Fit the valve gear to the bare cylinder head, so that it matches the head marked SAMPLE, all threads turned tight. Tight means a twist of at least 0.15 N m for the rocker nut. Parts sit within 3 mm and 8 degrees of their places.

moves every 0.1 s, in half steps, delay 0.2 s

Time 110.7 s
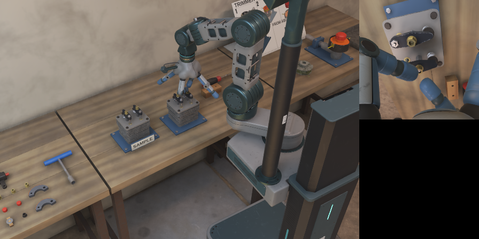C541 R504765593500600500539500592010t500485627i623500639m500515628r376500639e554670551

R487494491500390500500
R487494491500390500500
R487494491498392499500
R487494491500392500500
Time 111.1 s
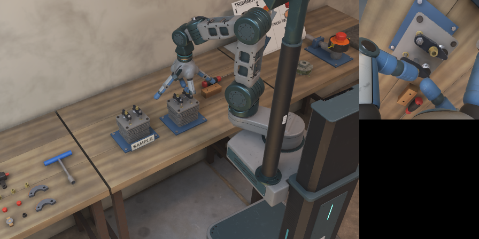C541 R501764592500600500451500587010t500485627i624500639m500515628r376500638e557670555

R487498491500390500500
R487504491500390500500
R487504491498392499500
R487504491500392500500
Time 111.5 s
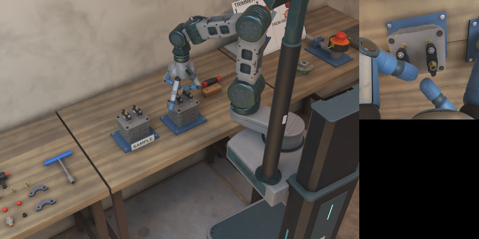C541 R498763590501600500403500525010t500485627i624500639m500515628r376500638e558670559

R487504491499392502500
R488504492499390502500
R490504493500390500500
R492504494500392500500
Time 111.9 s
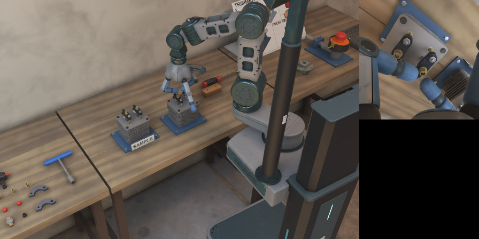C541 R496764588500600500415500447010t500485627i624500639m500515628r376500638e557670564

R495506497500392500500
R500508500500390500500
R500506500500390500500
R500506500500392500500
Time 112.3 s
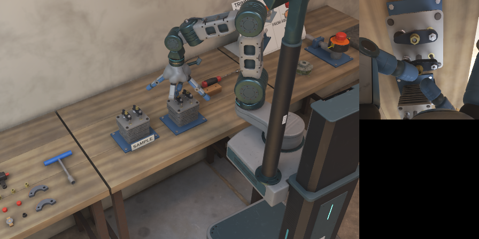C541 R494765587500600500480500402010t500485627i624500639m500515628r376500638e557670568

R500508500500392500500
R500508500499398502500t500505500m500495500
R500504500499436502500
R502502501500476500500t500505500m500495500
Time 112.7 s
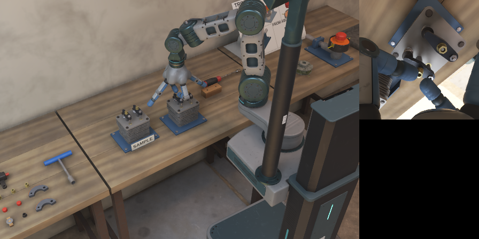C541 R494767587500600500557500418010t500485627i624500639m500514628r376500638e557671572

Rt500501500m500495500
Rt500501499m500498498
Rt500503497i498500502m500496496r502500502
Rt500504496i494500505m500495494r506500506
R500502500500510500500i493500506r507500506
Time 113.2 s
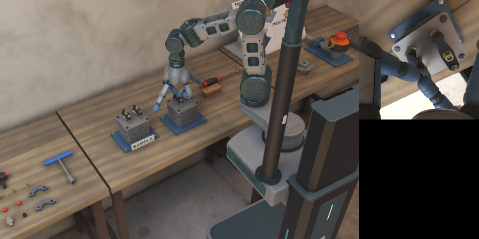C541 R494767587500600500572500430003t500489629i624500639m500510629r376500638e558671573

R500502500500546500500i493500505r508500506
R500502500500584500500i493500505r507500505
R500502500500606500500i493500505r507500505e494498481
R500502500500610500500i493500505r507500505
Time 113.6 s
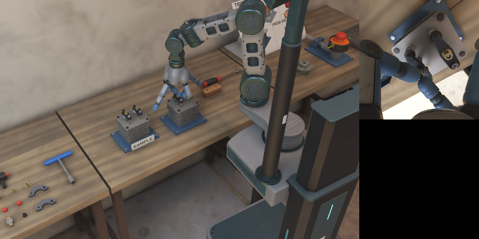C541 R494767587500600500561500421003t500489628i617500644m500511628r383500645e557671572

R500502500500610500500i493500505r507500505
R500502500500608500500i493500504r507500504
R500502500501608498500i494500504
R500502500501608498500
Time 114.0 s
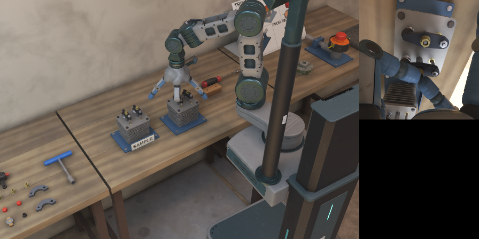C541 R494767587500600500487500401003t500489628i608500650m500511628r392500650e556670569

R500502500500610500500i496500502r504500502
R500502500500610500500i499500500r505500502
R500502500500608500500
R500502500500608500500i498500501r504500502
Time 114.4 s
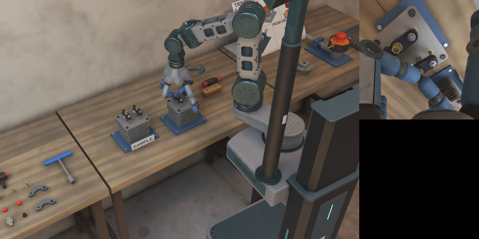C541 R494767587500600500419500441003t500489628i602500654m500511628r397500653e555670565

R500502500500608500500
R500502500500608500500
R500502500500608500500
R500502500500610500500
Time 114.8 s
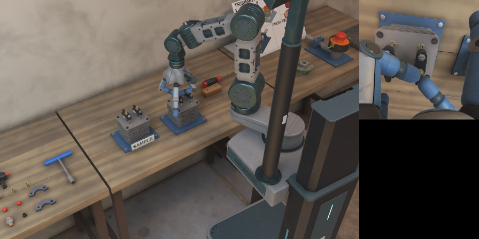C541 R494767587500600500401500517003t500489628i600500655m500511628r402500656e553670561

R500502500500610500500
R500502500500608500500
R500502500500608500500
R500502500500608500500
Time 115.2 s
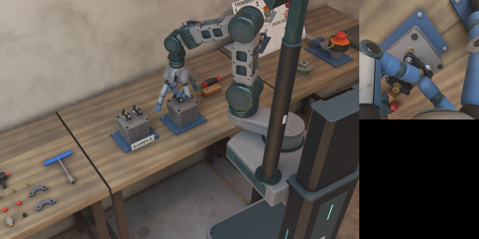C541 R494767587500600500444501583003t500489628i600500655m500511628r403500656e551670557

R500502500500610500500
R500502500502610501500
R500504500502608501500
R500504500500608500500
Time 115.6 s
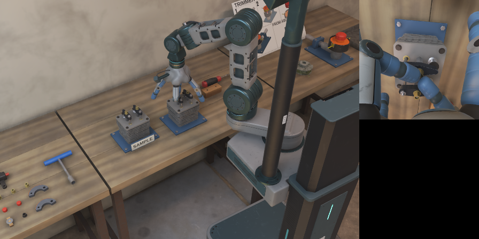C541 R494767587500600499521501598003t500489627i600500655m500511628r403500656e549670553

R500502500500608500500
R500502500500602500500t500503498i499500500m500496497
R500502500500564500500t500501499i499500500m500499499
R500500500500516500500t500499500i501500500m500501500
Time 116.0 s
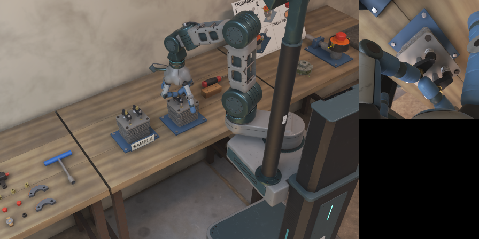C541 R494767587500600500579501561003t500489627i600500655m500511628r403500656e547670549

R500500500500458500500t500496500i501500500m500503500
R500500500500414500500m500504500
R499500502500394500500i508500495r491500495
R500500500500390500500i516500490r485500491
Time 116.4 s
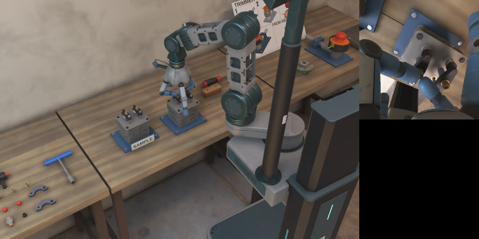C541 R494768587500600500592500539005t500488627i600500655m500512627r403500656e547670549

R500500500500390500500i518500488r483500489
R502500501500392500500i513500491r486500491e507500512
R501500503500392500500i508500493r490500493
R500500500500392500500i506500495r492500494
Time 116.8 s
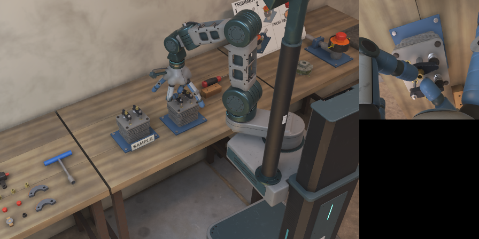C541 R494768587500600500537500593011t500485627i613500647m500515627r390500649e549670552

R500500500500390500500r494500495
R500500500500390500500i503500497
R500500500498392499500r498500498
R500500500498392499500
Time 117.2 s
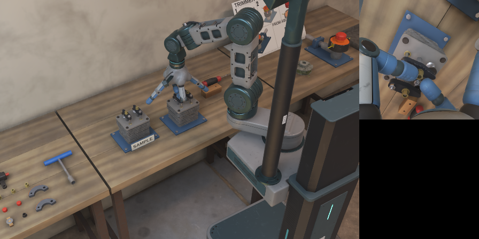C541 R494768587500600500459500591011t500485627i622500640m500515627r378500640e551670556

R500500500500392500500
R500500500500392500500
R500500500500392500500
R500500500500392500500
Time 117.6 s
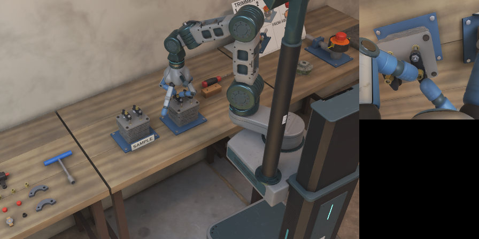C541 R494768587500600500406500533011t500485627i624500638m500515627r376500639e553670560

R500500500500392500500
R500500500500392500500
R500500500500390500500
R500500500500390500500
